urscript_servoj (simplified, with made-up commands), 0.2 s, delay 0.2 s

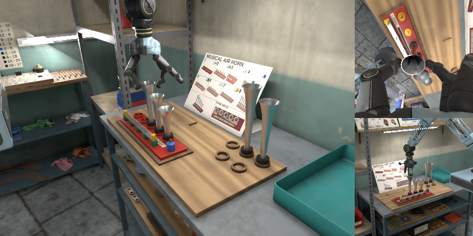R joints -37 38 -14 107 14 36 42, 629 286 229, -1 -1 -100, 89 -46 0, 58, tips 0 -42 176, 30 123 159, 0 39 178, -30 124 157. Torso joints 709. Base. Camera 210 -593 523, 48 77 -42, 84 -54 -4
servoj([-0.6523, 0.6686, -0.2406, 1.8734, 0.2464, 0.6367, 0.7391])
rq_move(157)
set_thumb([0.000, -0.042, 0.176])
set_index([0.030, 0.123, 0.159])
set_middle([0.000, 0.039, 0.178])
set_ring([-0.030, 0.124, 0.157])
set_torso([0.709])
set_base([0.000, 0.000, 0.0000])

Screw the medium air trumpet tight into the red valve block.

servoj([-0.4891, 0.6542, -0.0244, 1.8732, 0.0192, 0.6194, 0.0907])
rq_move(158)
set_index([0.030, 0.126, 0.156])
set_ring([-0.030, 0.125, 0.157])
set_base([0.000, 0.000, -0.0001])
